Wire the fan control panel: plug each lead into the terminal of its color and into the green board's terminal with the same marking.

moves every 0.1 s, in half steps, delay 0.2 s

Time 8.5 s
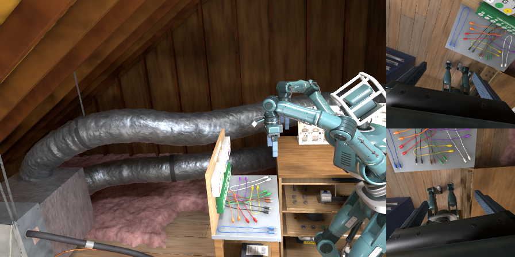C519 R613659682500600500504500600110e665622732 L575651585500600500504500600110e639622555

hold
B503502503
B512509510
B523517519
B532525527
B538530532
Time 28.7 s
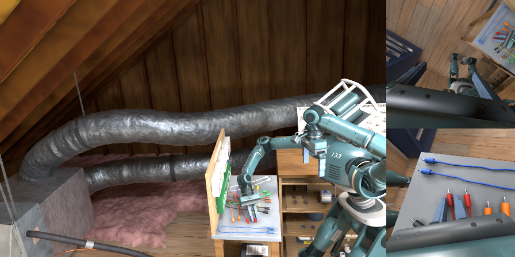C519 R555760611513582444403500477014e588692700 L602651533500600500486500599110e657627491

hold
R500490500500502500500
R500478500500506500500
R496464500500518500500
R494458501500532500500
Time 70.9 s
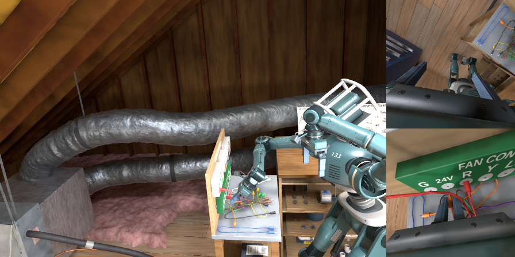C519 R528741632434574513519500598012e585689695 L602651533500600500486500599110e657627491

hold
R496500500
R492500499
R490500499
R490500501
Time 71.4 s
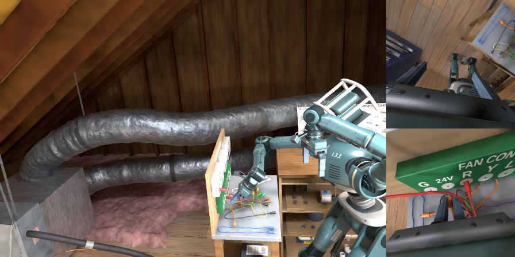C519 R527741632434574513519500598012e585689695 L602651533500600500486500599110e657627491

R490500503e498490500
R490500503e498490500
R490498503e500498500
R490500503
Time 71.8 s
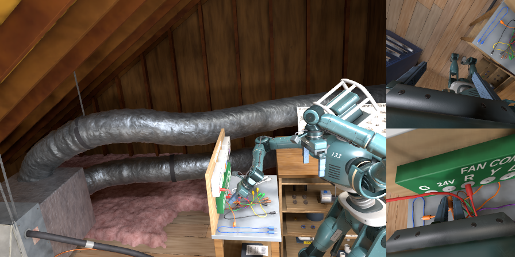C519 R525741632434574513519500598012e585688694 L602651533500600500486500599110e657627491

R490500503
R488500503
R486498503
R484498502
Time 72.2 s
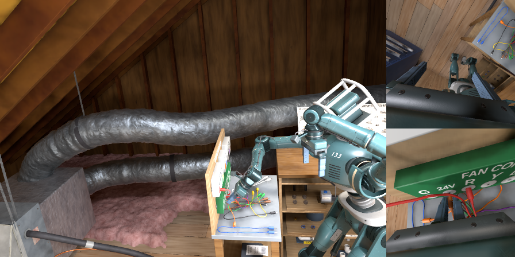C519 R523741632434574513519500598012e585688694 L602651533500600500486500599110e657627491

R482498502
R482498502
R477498504
R475498505
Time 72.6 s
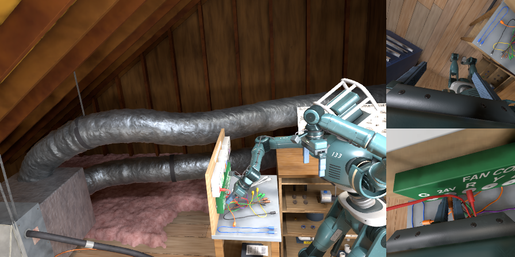C519 R522741633435574514519499598012e584688693 L602651533499600500486500599110e657627491

R471498505
R467498507
R498502500500500500500
R500500500500500502500
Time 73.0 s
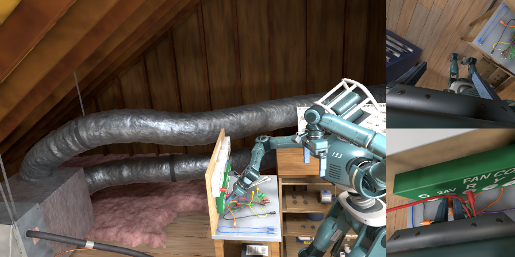C519 R521741633435575513519499598012e584688693 L603651533499600500486500599110e657627491

hold
R498500500
hold
hold
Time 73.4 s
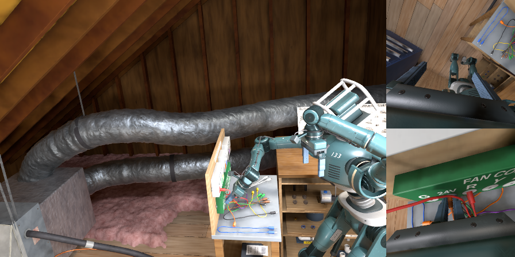C519 R521741633435575514520499598012e584689693 L602651533500600500486500599110e657627491

R500498498500500504500
R504498498
hold
hold
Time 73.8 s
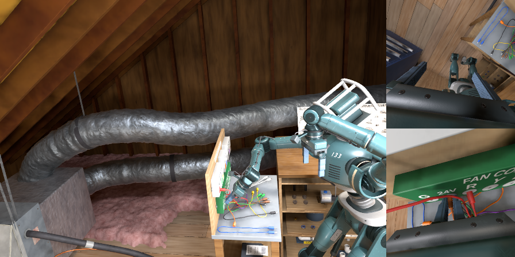C519 R521741633434574514520500598012e584689693 L602651533500600500486500599110e657627491

hold
R504498498500500500510
R504500498500500500506
R506500499
R508500499
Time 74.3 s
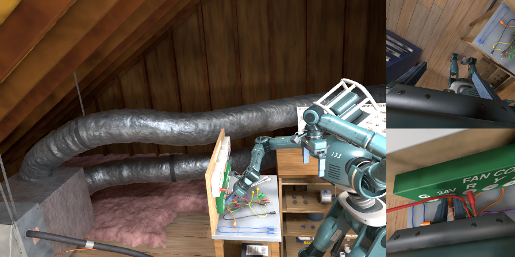C519 R521741633434573514520500598019e585689694 L602651533500600500486500599110e657627491

hold
hold
R500500500500500500482
hold
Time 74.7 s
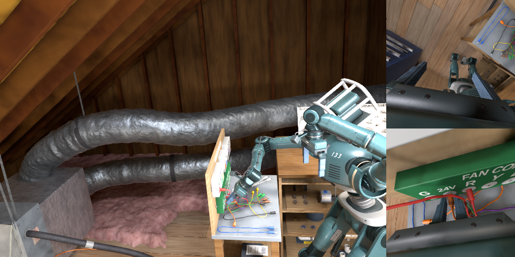C519 R522741632434573513520500598018e585689694 L602651533500600500486500599110e657627491

hold
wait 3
R496500500
R492500501
R488500503
